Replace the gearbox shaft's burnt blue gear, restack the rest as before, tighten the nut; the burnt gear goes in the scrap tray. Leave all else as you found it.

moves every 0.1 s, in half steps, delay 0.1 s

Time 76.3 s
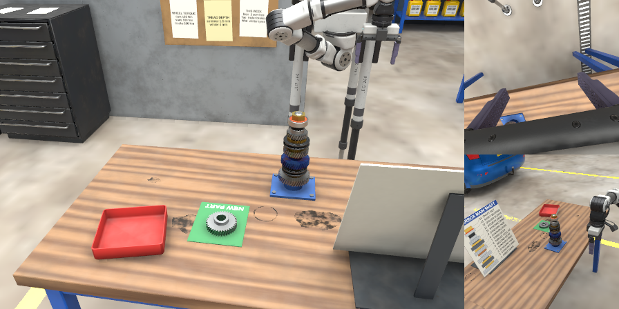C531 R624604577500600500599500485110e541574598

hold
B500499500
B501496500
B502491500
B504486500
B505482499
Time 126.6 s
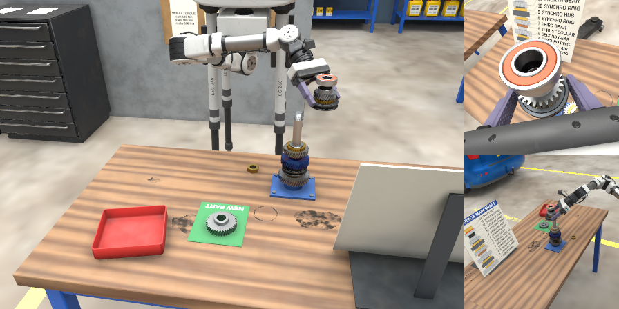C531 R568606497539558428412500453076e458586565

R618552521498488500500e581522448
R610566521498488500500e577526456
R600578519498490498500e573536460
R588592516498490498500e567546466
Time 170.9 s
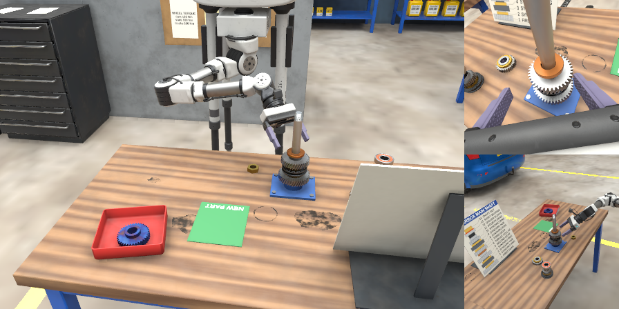C531 R547645509536557426410500456097e439627575

R604534565500494500500e574514430
R605536535502494500500e586518428
R598536492502494500500e584518438
R589538448500494500500e577514450
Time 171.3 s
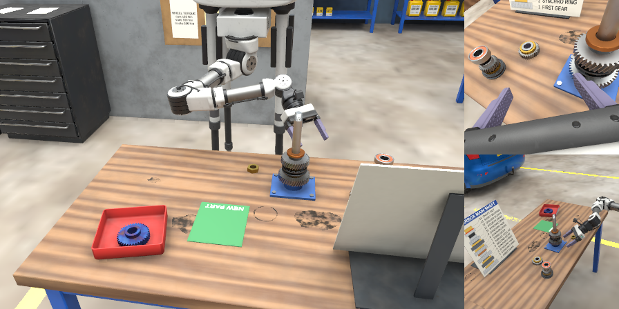C531 R567652519539557428412500453097e453630563

R578538414500494500500
R571536394500494500500
R569536386500494500500
R567534392500494500500
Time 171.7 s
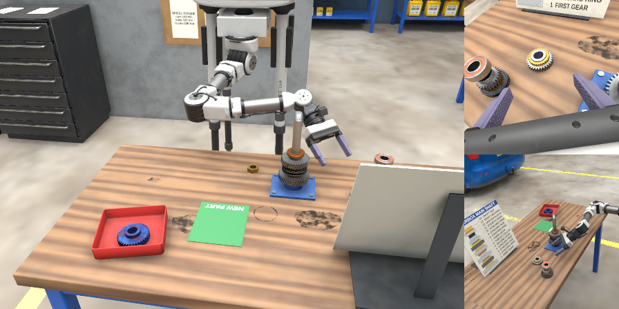C531 R583660502541558430414500449097e468633554

R558532403498494500500e565500476
R546524423498494500500
R529514447
R515506468
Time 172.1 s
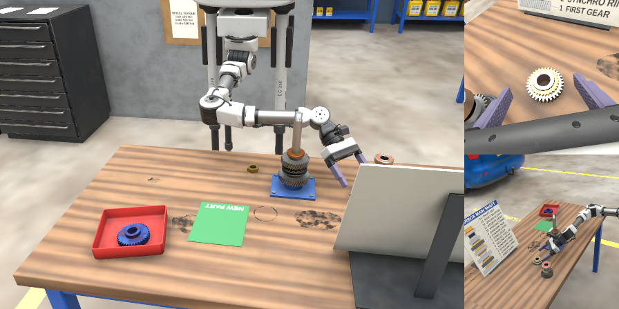C531 R595666484544558431416499446097e481633549

R504502486
hold
hold
R500508496
R502518494
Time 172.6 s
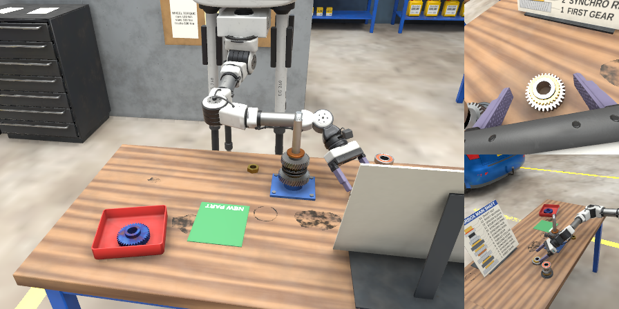C531 R596666481544557431416499446097e484634548

R506534490
R510542486
R508538486
R504526492
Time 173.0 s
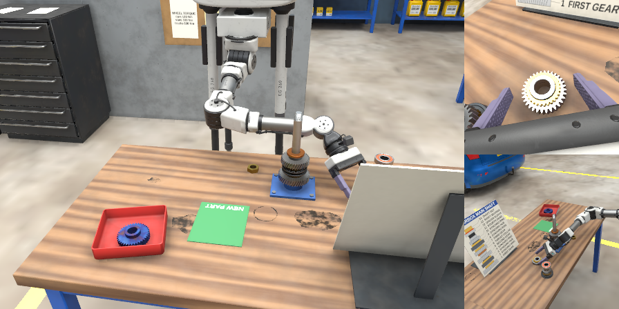C531 R597672479544558431416500446097e486637548

R500514496
hold
hold
hold
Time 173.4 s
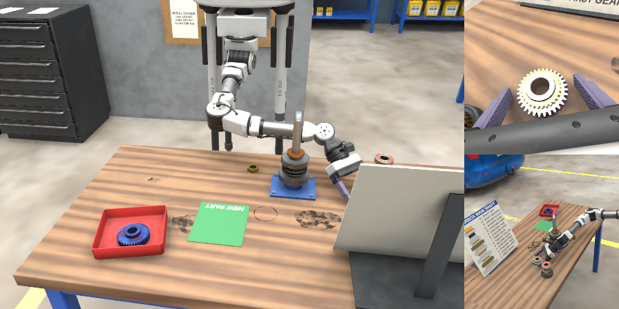C531 R598676478544557431416500446097e487639548

R500500500500500500466
hold
hold
hold
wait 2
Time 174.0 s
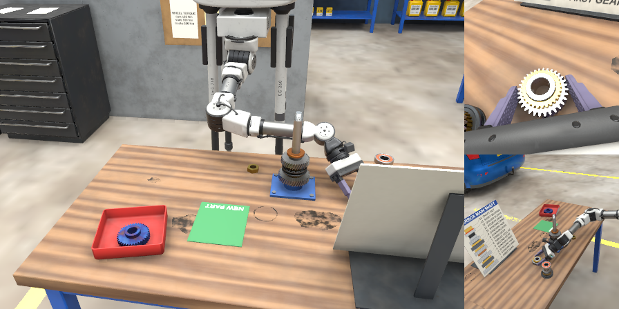C531 R598676478544557431416500446074e487639548

R500492500
R500482500
R500456500
R498426502e494456492
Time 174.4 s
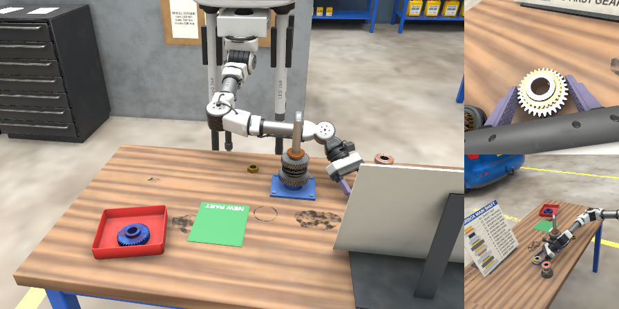C531 R598674478544558431416500446074e487639548

R490398504e486438492
R482382506500500498500e478434495
R470374507500502498500e474434499
R462374511e466436505
